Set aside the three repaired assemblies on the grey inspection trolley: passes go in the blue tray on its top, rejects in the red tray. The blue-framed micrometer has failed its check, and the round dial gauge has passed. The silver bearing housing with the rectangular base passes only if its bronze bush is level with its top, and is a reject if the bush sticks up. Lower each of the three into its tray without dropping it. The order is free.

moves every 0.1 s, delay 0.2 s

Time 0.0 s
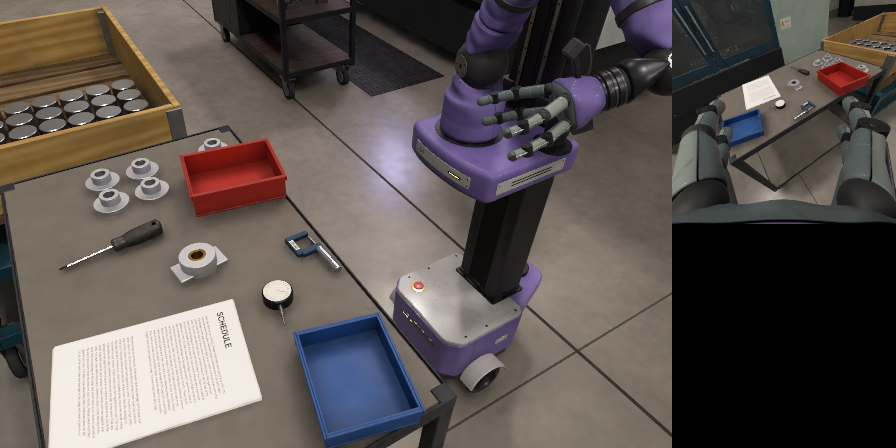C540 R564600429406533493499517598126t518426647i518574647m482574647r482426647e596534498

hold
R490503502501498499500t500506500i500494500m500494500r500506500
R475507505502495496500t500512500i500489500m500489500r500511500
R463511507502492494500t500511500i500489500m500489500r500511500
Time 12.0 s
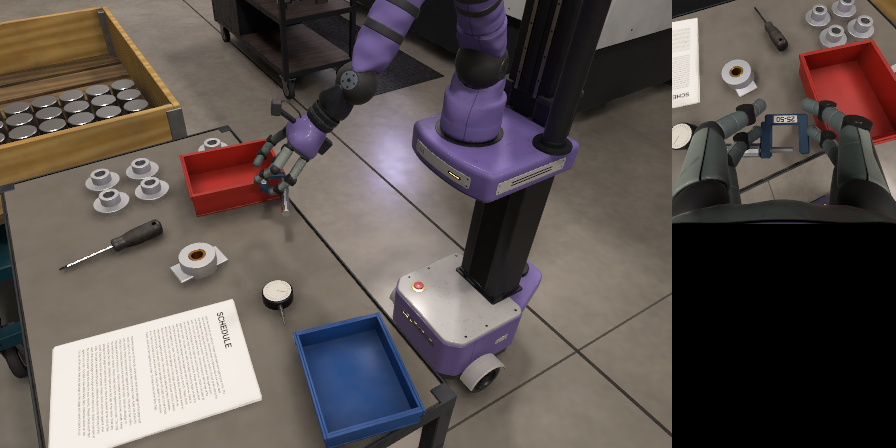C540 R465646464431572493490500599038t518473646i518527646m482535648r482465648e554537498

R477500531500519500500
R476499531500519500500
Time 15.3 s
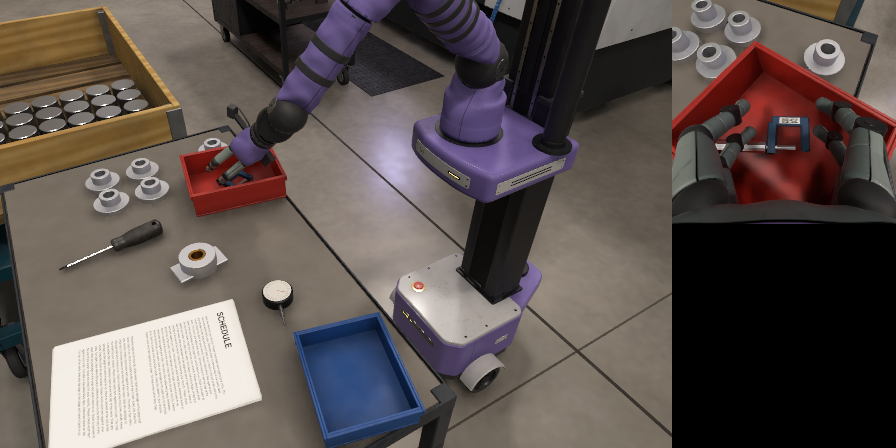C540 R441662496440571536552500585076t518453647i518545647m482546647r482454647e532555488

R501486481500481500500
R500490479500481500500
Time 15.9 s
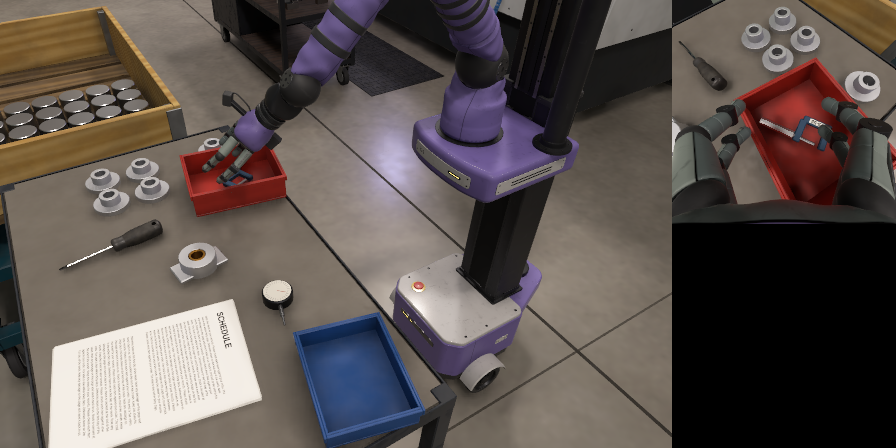C540 R441651482431571509513500599085t518450646i518550646m482550647r482450647e540546493

R495497467500482497500
R494498463500481497500
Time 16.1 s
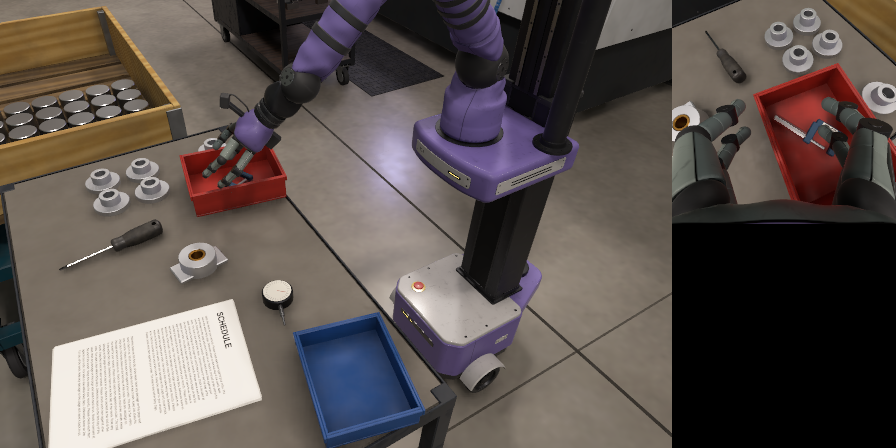C540 R440650476431572499498500600085t518450646i518550646m482550647r482450647e540546494

R494500462501481497500
R493501464501482496500
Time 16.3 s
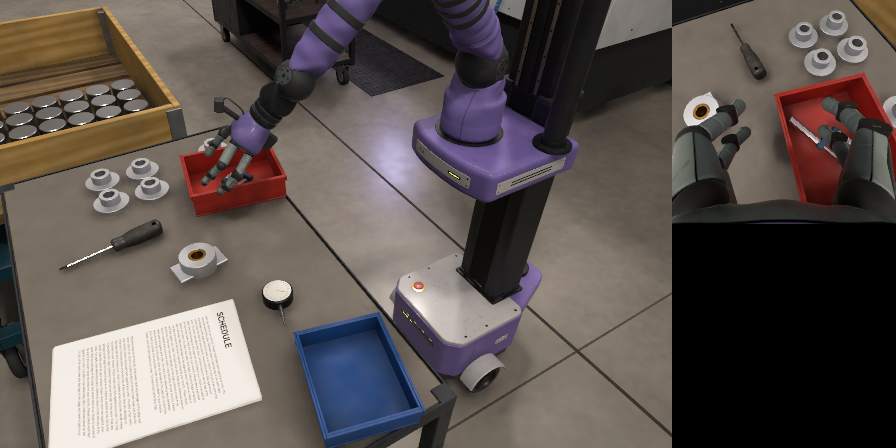C540 R439649469433574489484500599085t518450646i518550646m482550647r482450647e540547492

R495503461501481496500e491515488
R495504464502481497500e486514495
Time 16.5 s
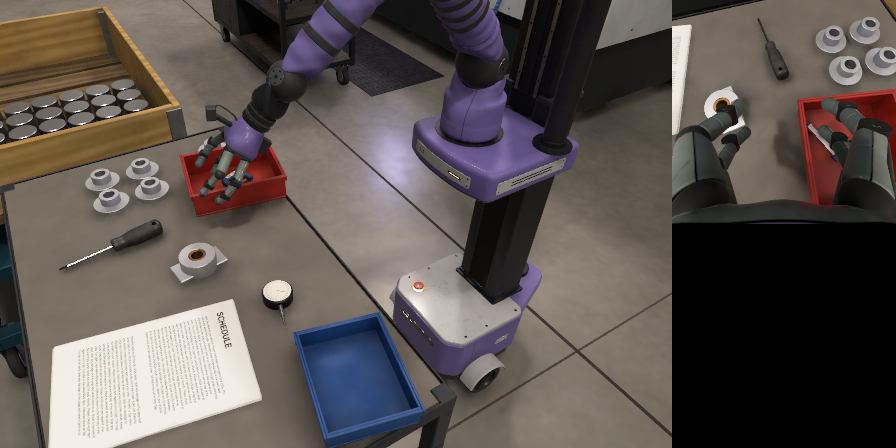C540 R438650461437575480470500595085t518450646i518550646m482550647r482450647e539549489

R495504467502482497500
R496507466502482497500
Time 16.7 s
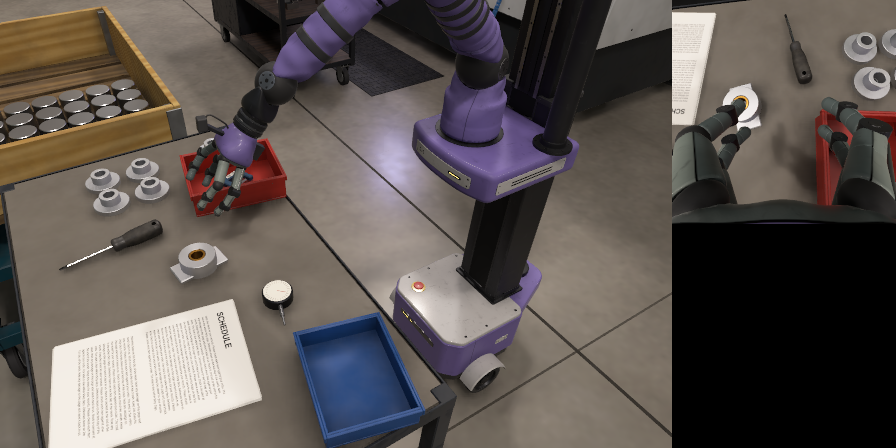C540 R437651451443578473456500590085t518449646i518550646m482550647r482450647e538552485

R496511468502482497500
R497517473501484497500
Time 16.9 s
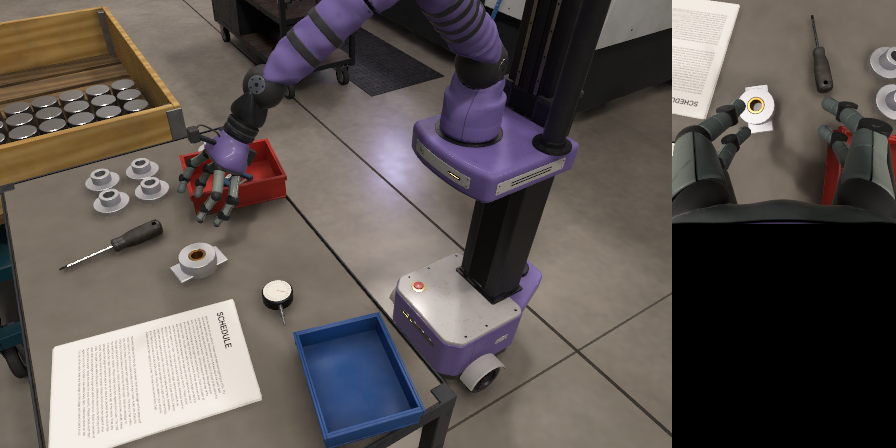C540 R436652444449580467444499583085t518450646i518550646m482550647r482450647e535556484

R498520478501487498500
R499513489500493499500
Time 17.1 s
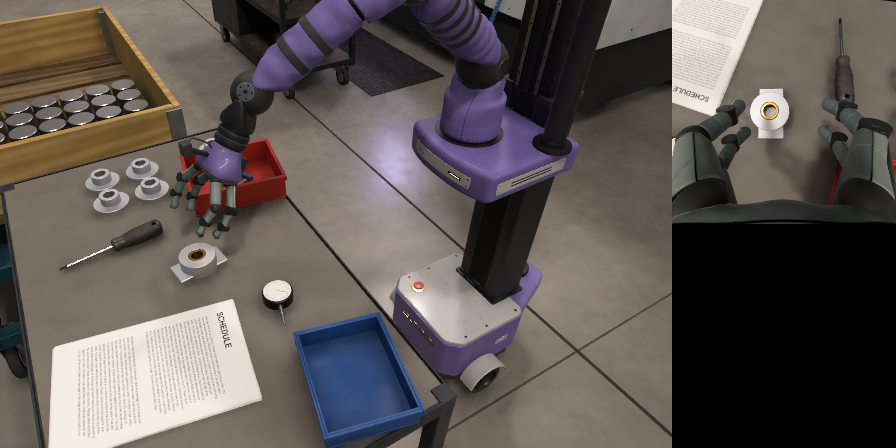C540 R435654436456581462433499575085t518450646i518550646m482550647r482450647e531560482

R500504497
hold
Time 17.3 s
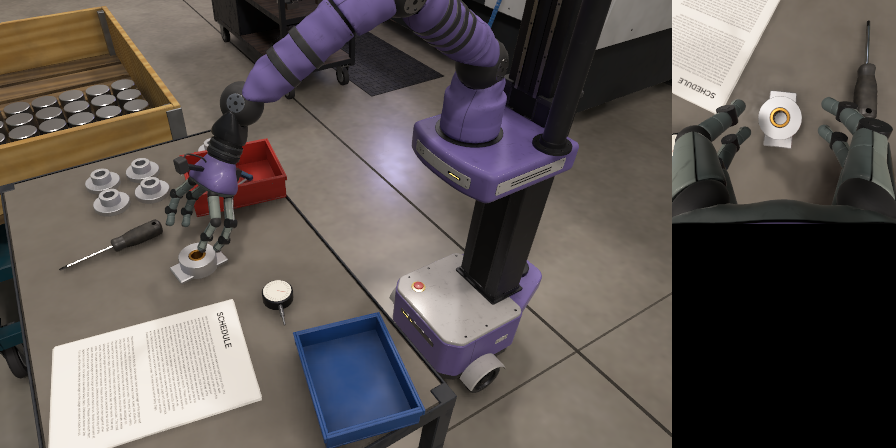C540 R435659431462583459426500567085t518450646i518550646m482550647r482450647e527565481

hold
R500509499500497501500
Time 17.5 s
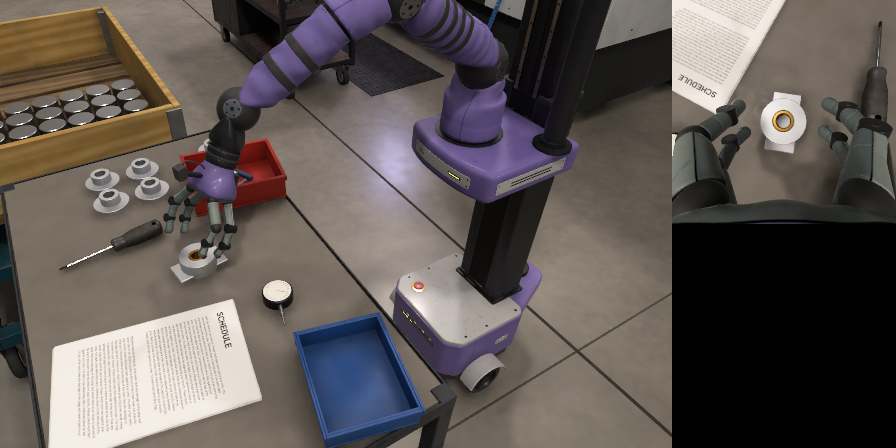C540 R435660430463583457425500566085t518450646i518550646m482550647r482450647e526566481

R501518498500495501500
R500521499
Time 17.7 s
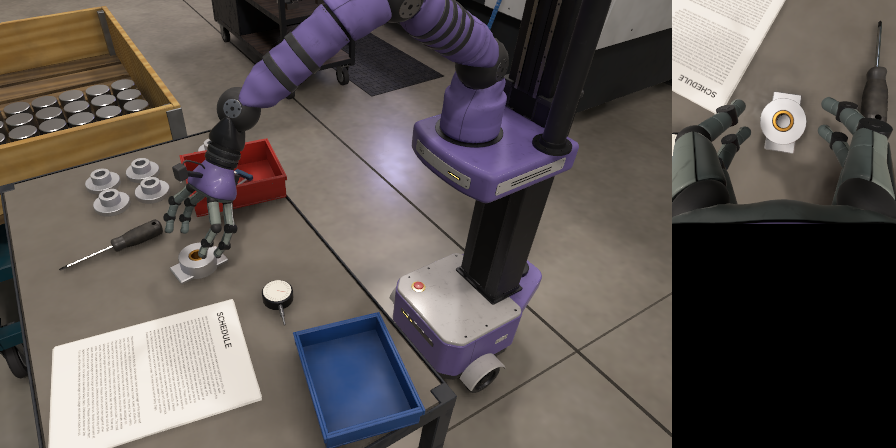C540 R435660430463583457425500566085t518450646i518550646m482550647r482450647e526566481

R500518500500499500500
R501515500
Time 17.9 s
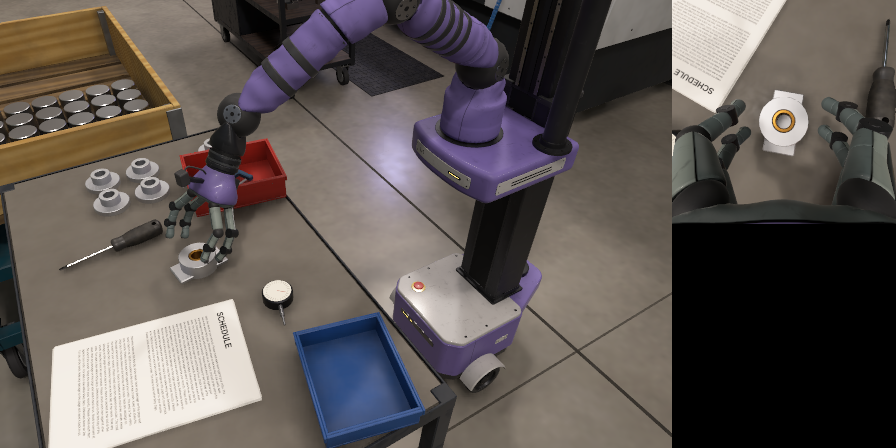C540 R435664430464582456422500563085t518450646i518550646m482550647r482450647e524568482

R500511500
R500506500
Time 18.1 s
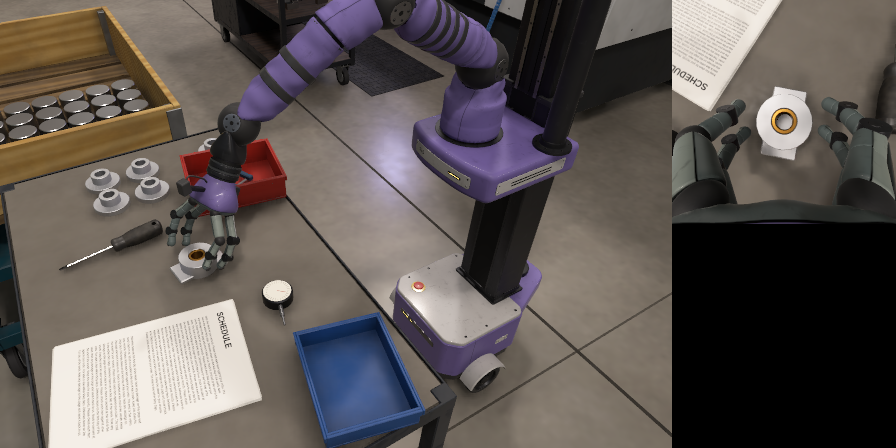C540 R435668430465582456422500562085t518450646i518550646m482550647r482450647e522570482

hold
hold
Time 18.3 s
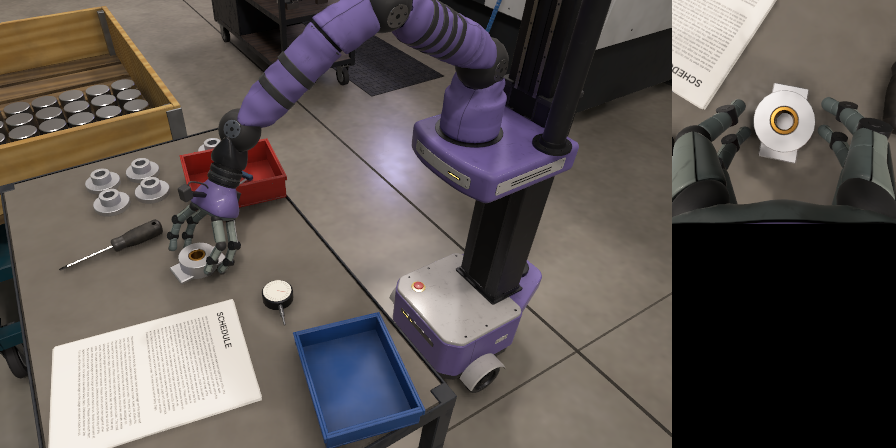C540 R435671430465582456422500562085t518450646i518550646m482550647r482450647e521571482

Rt500508500i500494500m500495500r500506500
R500500500t500514500i500488500m500489500r500512500
Ri500488500m500488500r500512500
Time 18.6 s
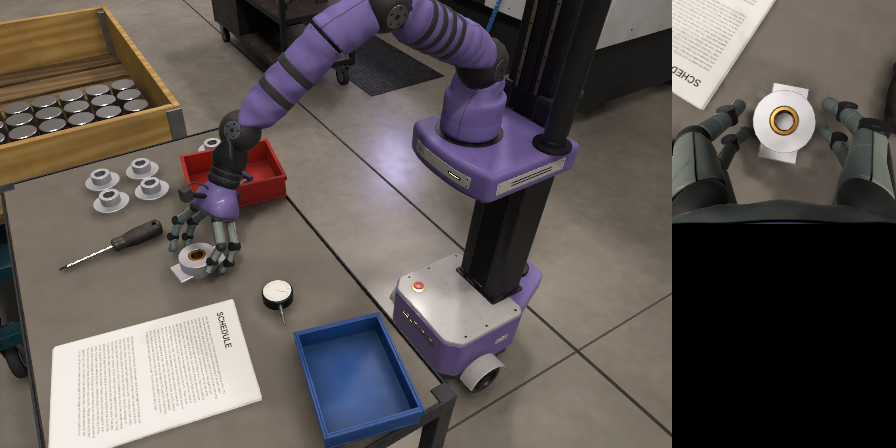C540 R435671430464582456422500562085t518450646i518550646m482550647r482449646e521571482

Ri500488500m500488500r500512500
Rt500504500i500494500m500488500r500511500
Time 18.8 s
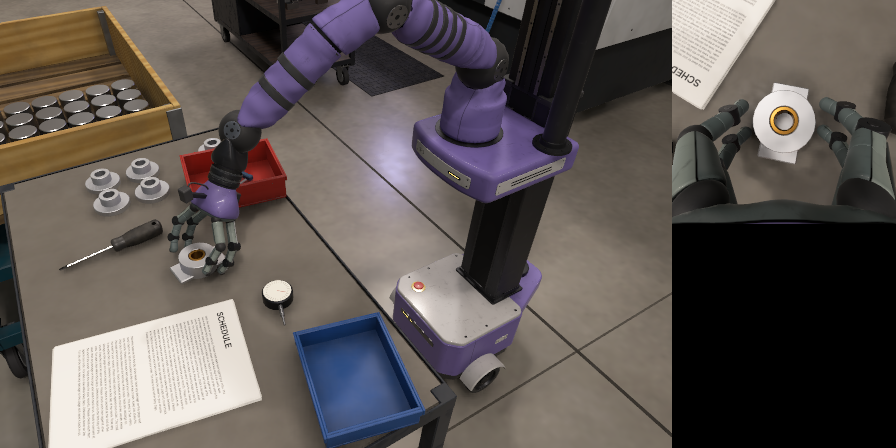C540 R435671430465582456422500562073t518456647i518545646m482547647r482453646e521571482

Rt500499500i500500501m500499500r500505500
Rt500509498i500487498m500488498r500513498
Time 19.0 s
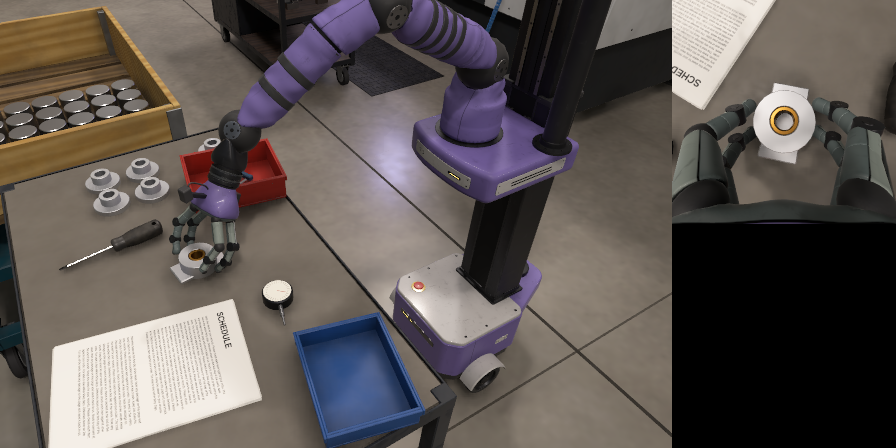C540 R435671430465582456422500562061t518462647i518539646m482540647r482460646e521571482

Rt500519496i500472493m500473494r500527494
Rt500527493i500461487m500461488r500538488
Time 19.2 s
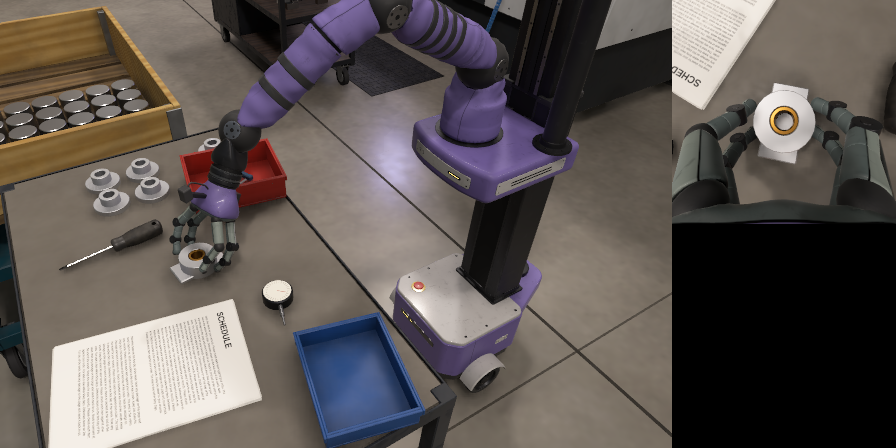C540 R435671430465582456422500562061t518462647i518539647m482539647r482461647e521571482

Ri500463488
Ri500465488r500538488
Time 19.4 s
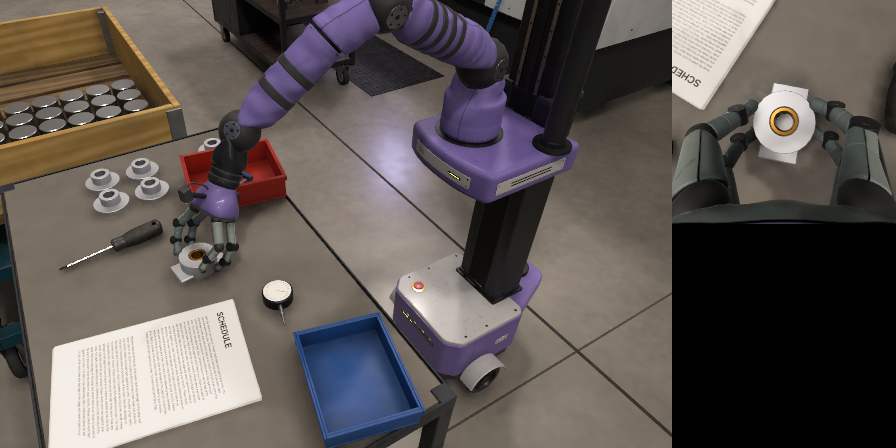C540 R435671430465582456422500562055t519465646i518536646m482538646r482462646e521571482

hold
Rt499523493
R501499500
R501495500
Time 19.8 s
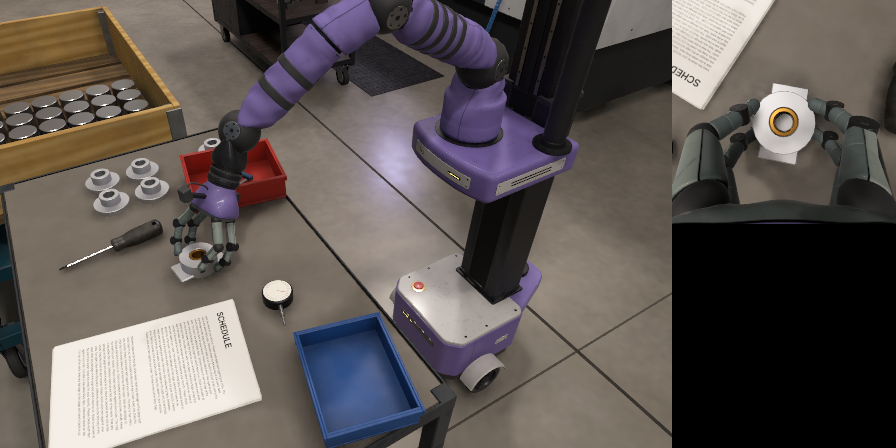C540 R435671430465583456422500562053t519466646i518535646m482537646r482463646e521571482

R501489499
R503482497
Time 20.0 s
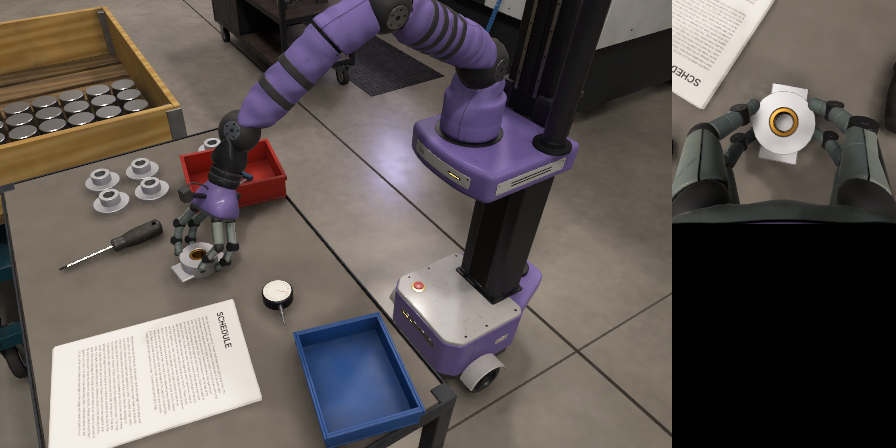C540 R435671430465583456422500562053t519466646i518535646m482537646r482463646e521571482

R507477494499501500500
R512475490
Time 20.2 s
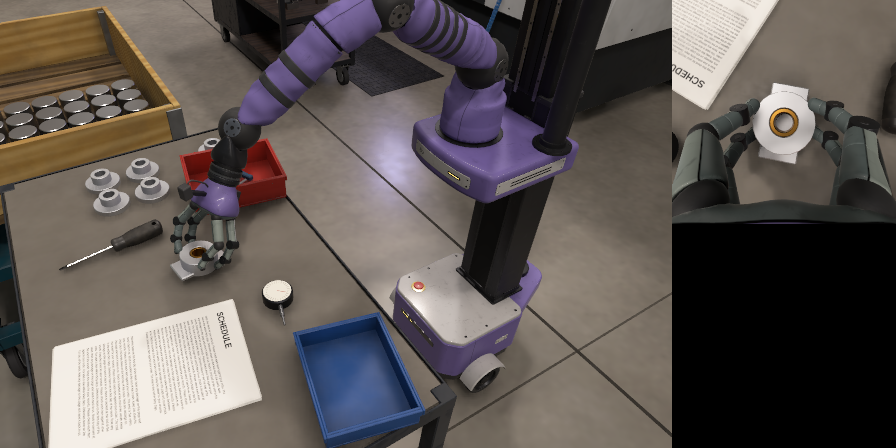C540 R436669429465583456422500562052t519466646i518534646m482537646r482463646e522570482

R514479487500501500500
R509487491
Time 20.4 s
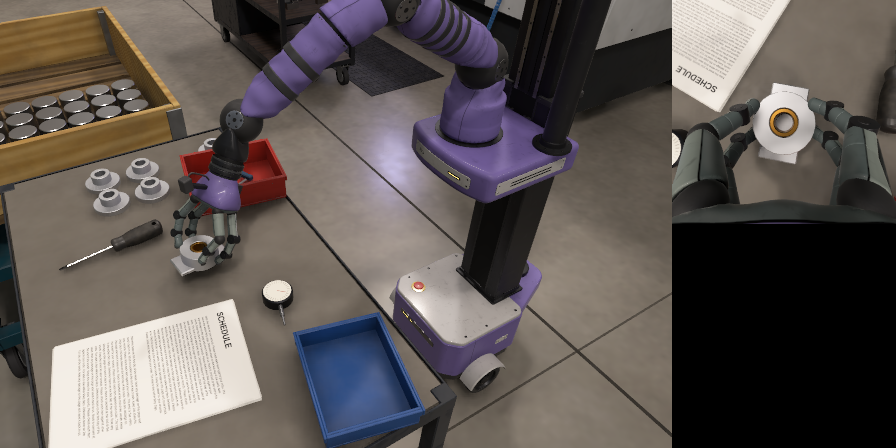C540 R438664428465582456422500563052t519466646i518534646m482537646r482463646e524568481

R503495497
hold
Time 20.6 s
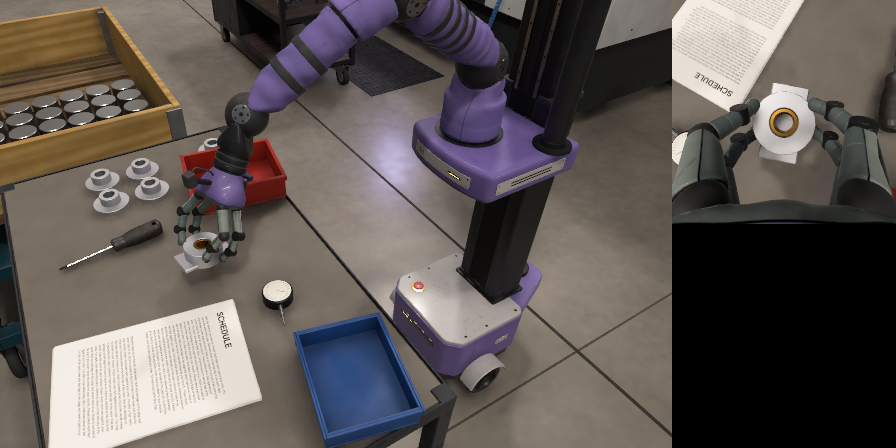C540 R441660425464582456423500563052t519466646i518534646m482537646r482463646e528565480

hold
R512490490500502500500
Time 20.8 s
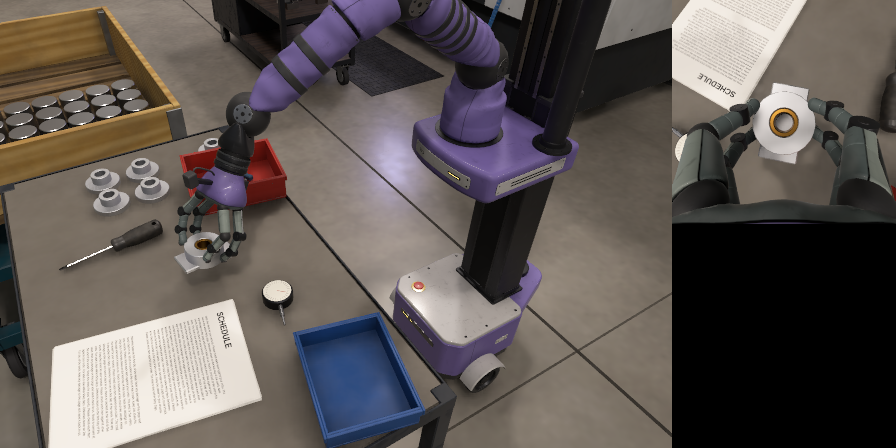C540 R441660425464582456423500563052t519466646i518534646m482537646r482463646e529565479

R524483478500503500500
R535484468500503500500
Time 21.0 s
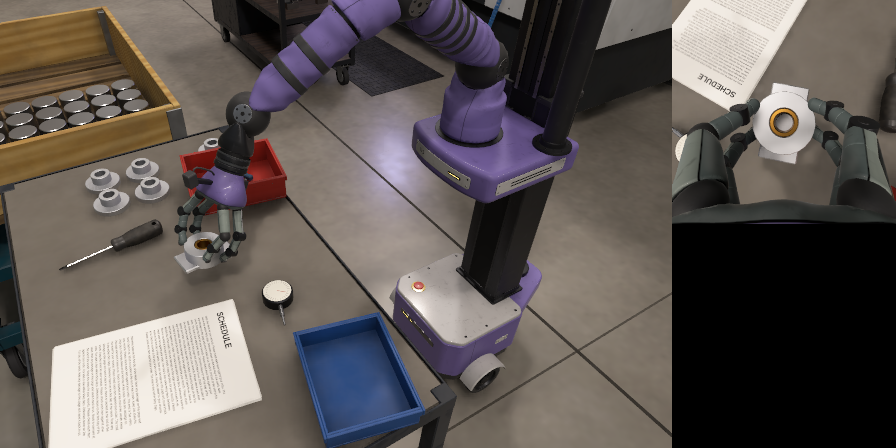C540 R441659424464583456423500564052t519466646i518534646m482537646r482463646e529565479

R536491466500503500500
R537494464500503500500
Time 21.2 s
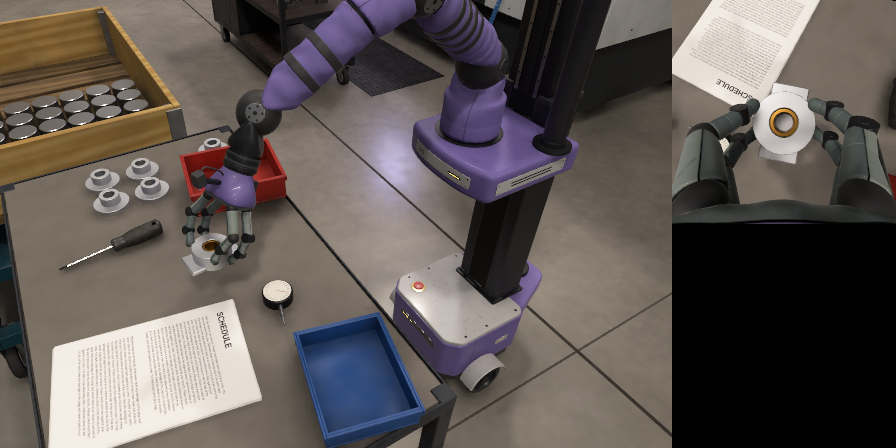C540 R448655418463582457425500566052t519466646i518534646m482537646r482463646e534562476

R539495464500503500500
R539496464500504501500
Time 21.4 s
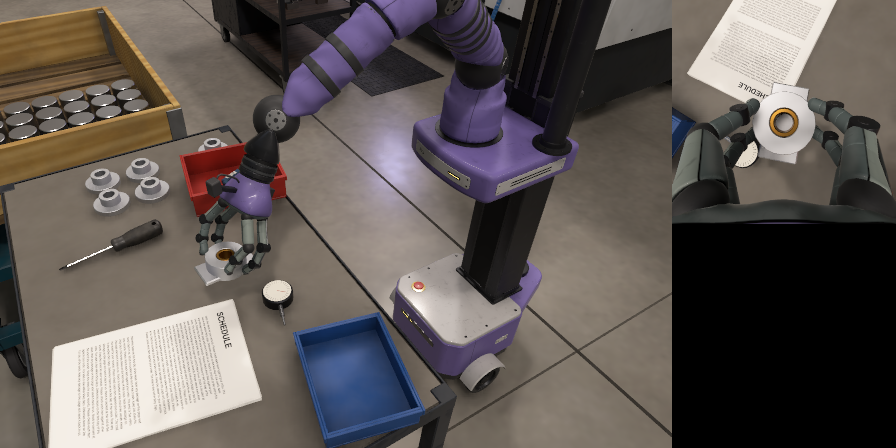C540 R455654410462582458426501567052t519466646i518534646m482537646r482463646e541561472

R538497464500504501500
R539498463500503500500
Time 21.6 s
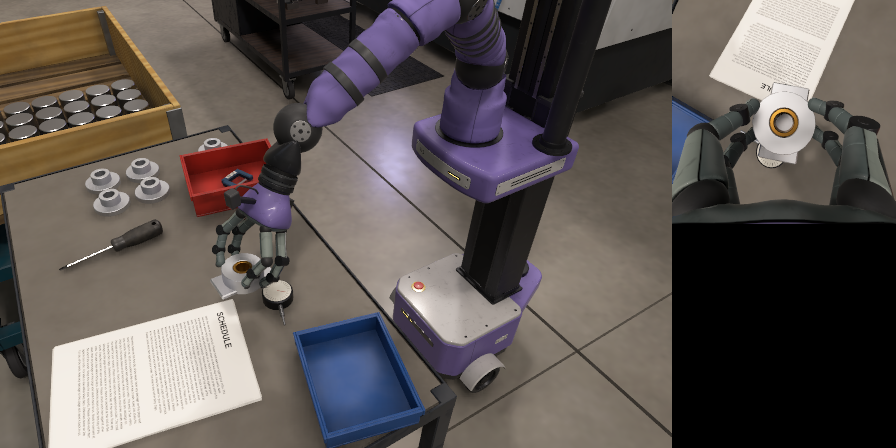C540 R464654402461582459428500569052t519466646i518534646m482537646r482463646e549562467

R538499464500503500500
R537499464500504500500
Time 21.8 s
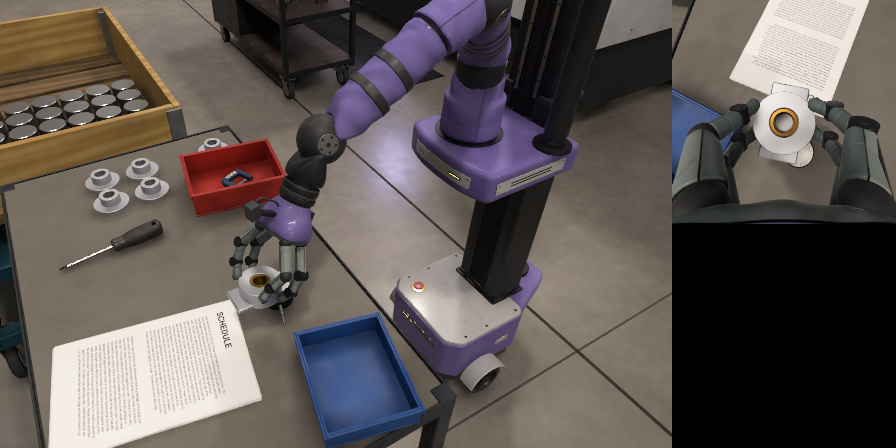C540 R472653394460582460430500571052t519466646i518534646m482537646r482463646e557563462

R538499464500504500500
R538498464500503500500
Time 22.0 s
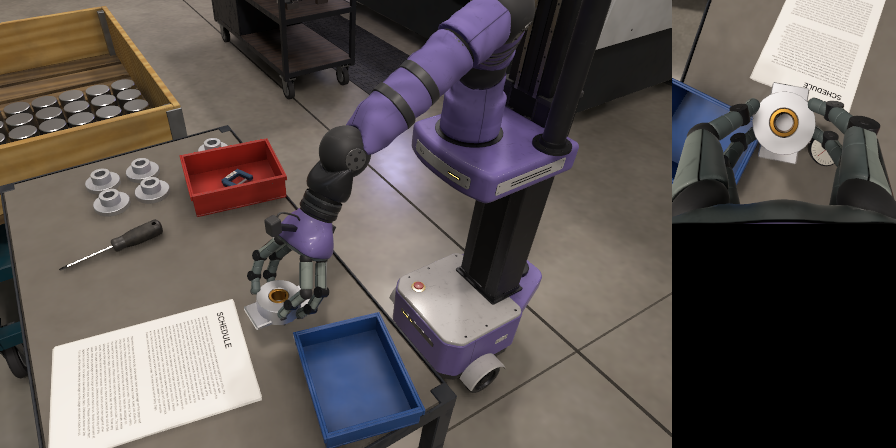C540 R480653386459582461432500573052t519466646i518534646m482537646r482463646e565567458

R538498465500503500500
R537502465500503500500
